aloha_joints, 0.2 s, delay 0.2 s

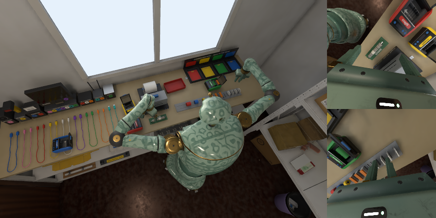R joints 114 78 -97 85 132 -117 71, 472 -531 962, 0 1 -100, -41 -91 -1, 24. L joints 130 72 -104 132 -113 115 -41, 373 299 995, -1 0 -100, 88 47 -1, 110. Torso joints 249. Base. Camera -105 388 2043, 42 -17 -89, -32 -95 3
[2.262, 1.263, -1.822, 2.303, -1.979, 2.015, -0.718, 1.00, 1.987, 1.362, -1.692, 1.491, 2.305, -2.044, 1.238, 0.22, 0.249, 0.000, 0.000, 0.000]

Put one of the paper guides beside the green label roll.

[2.262, 1.263, -1.822, 2.302, -1.980, 2.015, -0.718, 1.00, 1.857, 1.464, -1.668, 1.463, 2.198, -1.899, 0.651, 0.22, 0.249, 0.000, 0.000, 0.000]
